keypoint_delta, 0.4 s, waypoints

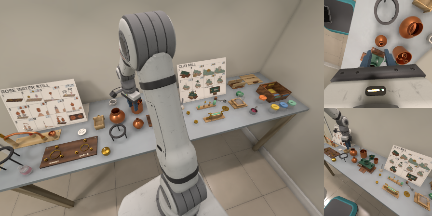R -163 567 544, 0 100 0, -74 0 67, 38. Base. Camera 790, 0 73 69, 100 0 0

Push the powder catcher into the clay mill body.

R403525530508501518488499486
